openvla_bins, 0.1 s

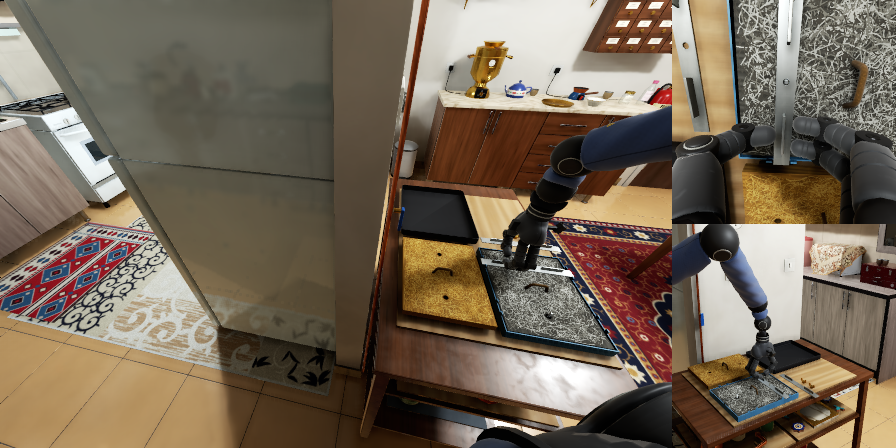R 548 113 782, 0 77 64, -21 62 -75, 18, tips 0 -21 159, 15 19 160, -15 19 160. Base. Camera 655, -1 -77 -64

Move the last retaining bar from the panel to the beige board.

128 132 130 128 128 128 29 128 128 128 128 128 128 128 128 128 128 128 128
